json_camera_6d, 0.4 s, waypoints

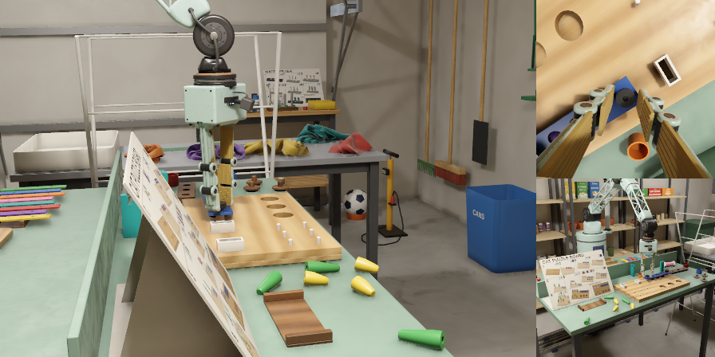R -105 39 1369, 2 98 20, -51 18 -84, 39. Base. Camera 396, -2 -98 -20
{"arm": {"position": [-0.105, 0.039, 1.369], "rotation": [0.859, 0.084, -0.506, -0.512, 0.181, -0.840], "gripper": 0.039}, "base": [0.000, 0.000, 0.000]}

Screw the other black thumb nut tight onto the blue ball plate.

{"arm": {"position": [-0.105, 0.040, 1.369], "rotation": [0.858, 0.084, -0.506, -0.513, 0.181, -0.839], "gripper": 0.000}, "base": [0.000, 0.000, 0.000]}
